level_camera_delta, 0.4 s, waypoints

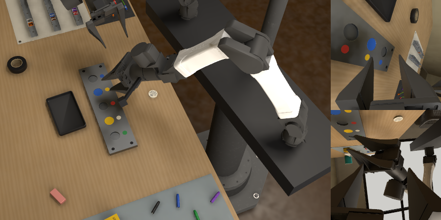R -129 1075 984, 48 47 -74, 88 -19 44, 75. L -147 1148 861, -75 56 35, -51 -83 23, 43. Camera 1231, 2 83 55, 100 -3 0

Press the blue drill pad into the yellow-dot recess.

R500500500500500500500 L527465488501500501531
